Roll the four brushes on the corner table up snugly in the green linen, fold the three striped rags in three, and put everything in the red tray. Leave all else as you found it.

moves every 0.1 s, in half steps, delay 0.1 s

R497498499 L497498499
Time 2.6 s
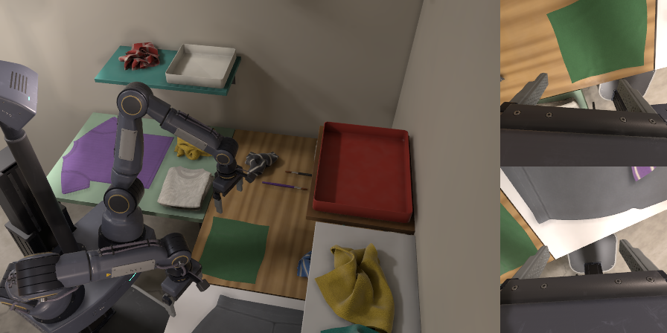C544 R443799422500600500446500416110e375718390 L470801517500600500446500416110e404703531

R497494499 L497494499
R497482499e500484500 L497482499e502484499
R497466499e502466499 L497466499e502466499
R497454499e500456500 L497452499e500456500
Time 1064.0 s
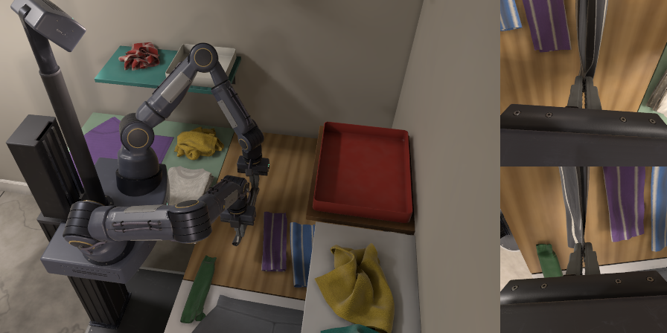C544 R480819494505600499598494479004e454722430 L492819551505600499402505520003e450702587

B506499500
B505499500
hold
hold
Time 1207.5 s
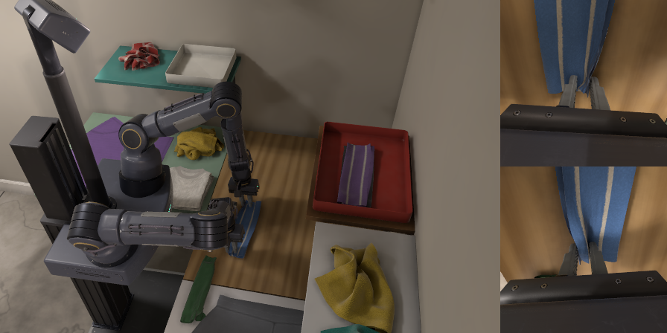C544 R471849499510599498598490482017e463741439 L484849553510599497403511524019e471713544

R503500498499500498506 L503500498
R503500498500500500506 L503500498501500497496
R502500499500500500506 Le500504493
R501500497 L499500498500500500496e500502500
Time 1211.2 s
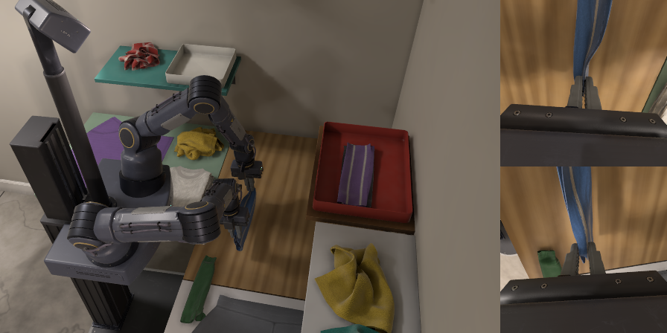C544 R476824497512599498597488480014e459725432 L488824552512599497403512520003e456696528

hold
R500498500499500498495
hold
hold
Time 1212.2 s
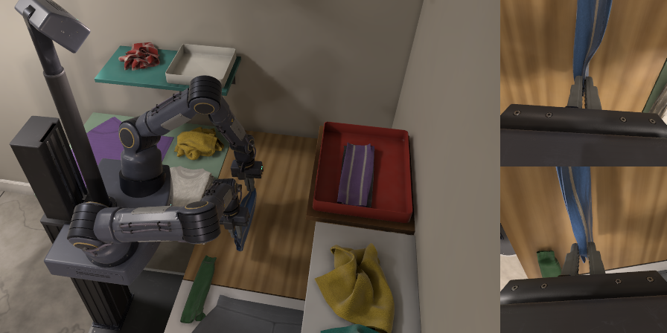C544 R477825497512599497597487480013e459726433 L488825552512599497403512520003e457697528

R514538496 L514538496
R501538497 L503538498
R489536502500500500500e508530505 L491536501
R483536503501500502500 L483536503
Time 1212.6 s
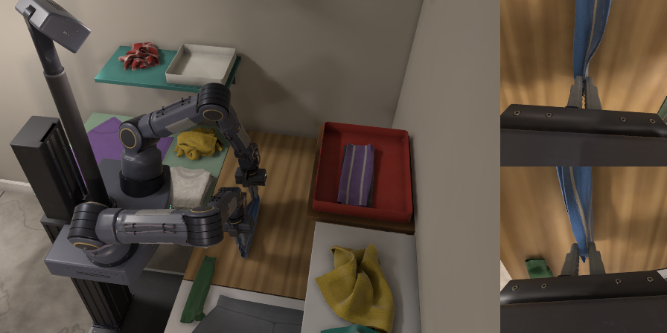C544 R480834496512599497597488480014e461731434 L491834551511599497403512520003e463704529

R483536503 L481534504
R483532503 L483532503
R481528504 L483528503e516518537
R480528502 L480526502e514518543
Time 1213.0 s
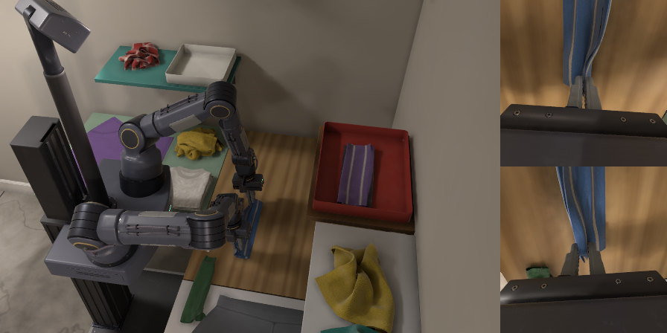C544 R476842497511599498597489480014e462737436 L488842552512599497403512520003e467708538

R480528502500500500510 L483524503e513518544
R485514502501500502504 L489514502e508512525
R486504504499500503520 Le503506510
R486498504499500503500 L496502498501502502500
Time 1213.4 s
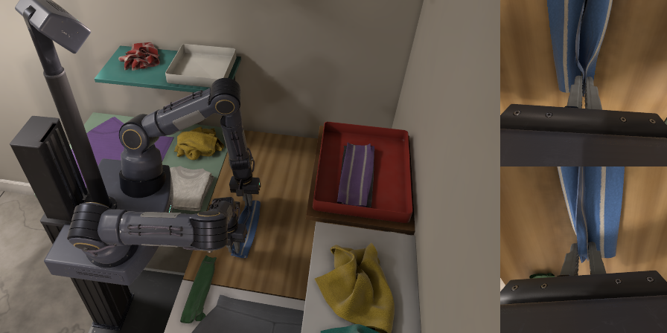C544 R473847498511599498597489480021e463740438 L485846553512599497403512520004e469711546

R486496504502500503515
R489488505502500503500 L497502499500500500500
R491482505502500503505
R491480508499500503500
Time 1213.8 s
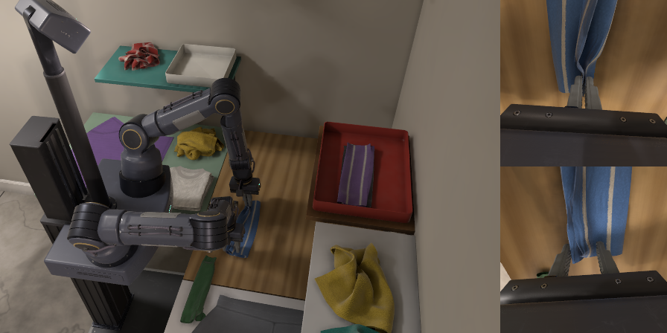C544 R471846498508600498598492480039e463740438 L485847553511599497403511521004e469711546

R492480507499500503500
R495486510
R498492513
R499496514
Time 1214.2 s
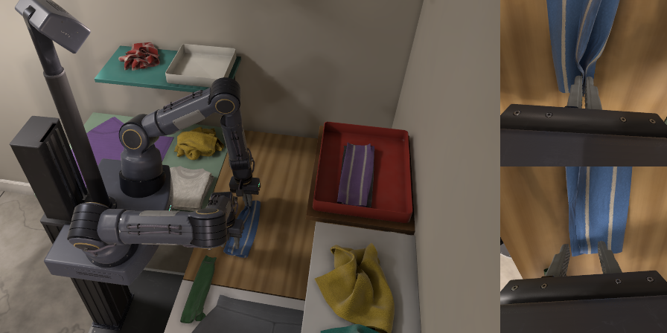C544 R469843500506600498598494480043e462738438 L485847553511599497403512520004e469711546

R501498513
R500498512
R500498512
hold
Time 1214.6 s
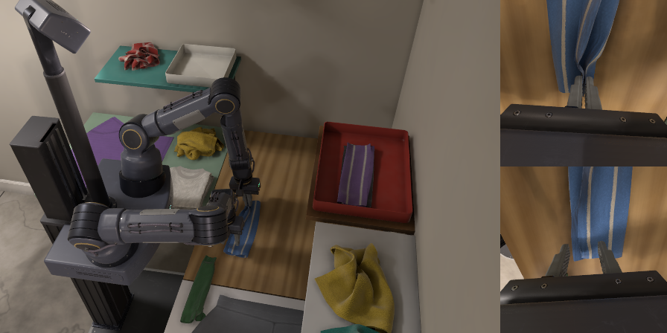C544 R470842503506600498598494480043e463738441 L485847553511599497403512520004e469711546

hold
R497498499
hold
R498500501500502500500
R498514501500506500500e503518501
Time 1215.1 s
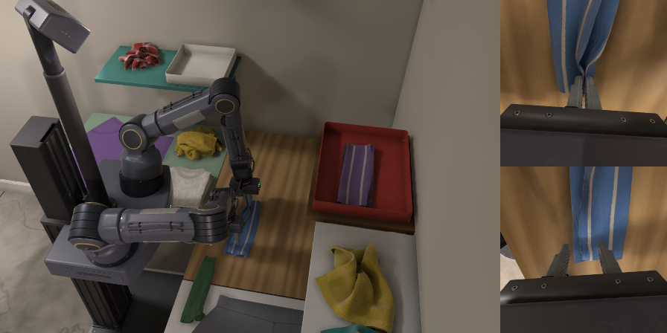C544 R470842504506600498598494480043e463738442 L485847553511599497403512520004e469711546

R497526499500510500500
R497524499500508500500
R500514500
R500508500
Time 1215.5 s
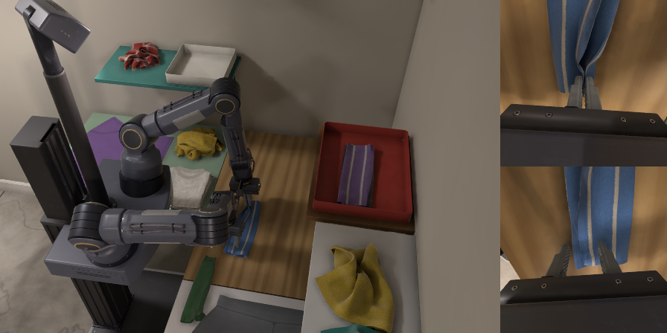C544 R470847504506600498596494474043e463742442 L485847553511599497403512520004e469711546

R499508498
R497508499
R497508499
hold
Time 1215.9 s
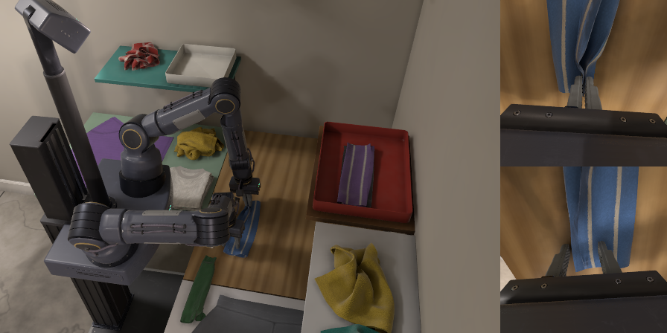C544 R470849504506600498596494474043e464743443 L485847553511599497403512520004e469711546

R499502498500500500497
R500502500
R502502499501500497496
hold
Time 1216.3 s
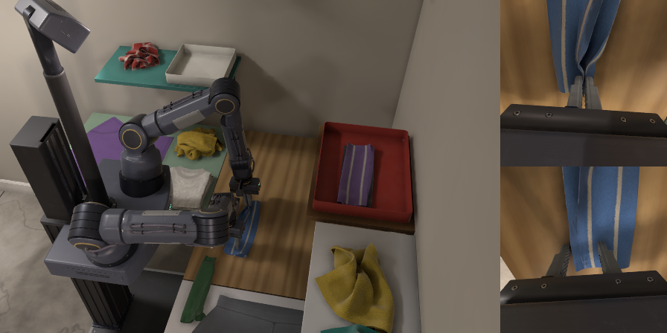C544 R470849504506600498597494475044e464743443 L485847553511599497403512520004e470711546

R503502498499500498496
R505502497
R505502497499500498496
R505502497
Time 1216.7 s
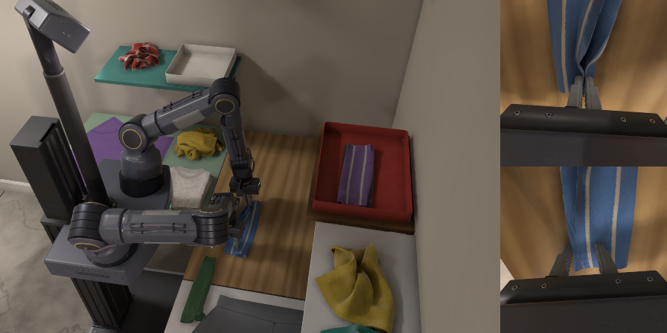C544 R470849504507600498597493475033e464743443 L485847553511599497403512520004e470711546

R503502498501500497496
R505502497
R503502498499502498496
R505502497
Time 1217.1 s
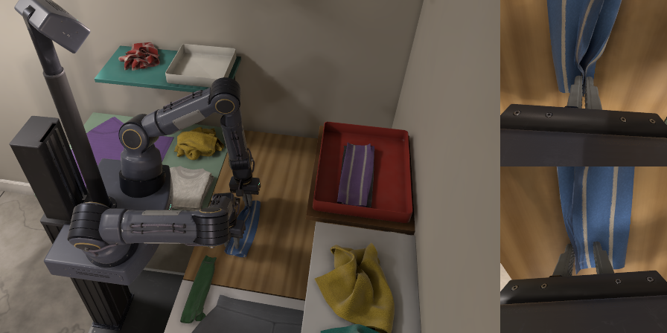C544 R471849504508600498596492475025e464743443 L485847553511599497403512520004e470711546

R502502499499500498497
R503502498
R501500497501500497497
R502500496500500496500
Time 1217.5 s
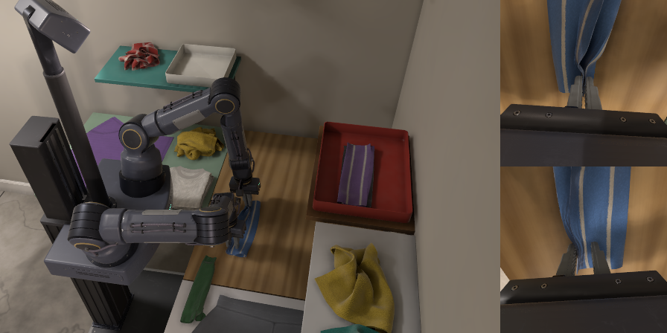C544 R472849504508600498596491474020e464743444 L485847553511599497403512520004e470711546

hold
R502502499
hold
hold
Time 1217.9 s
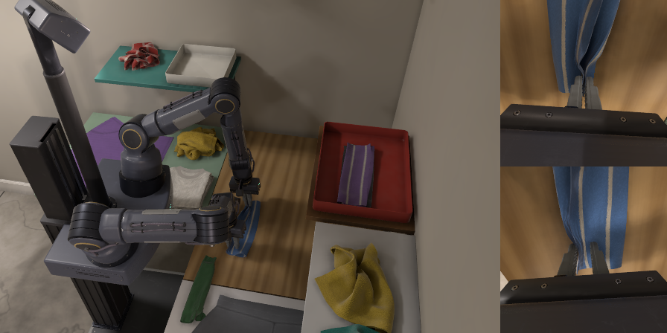C544 R472849504510599497596490474020e464742444 L485846553511599497403512520004e470711546

R503502498499500498497
R503500498499500498506
R505500497
hold
R503500498
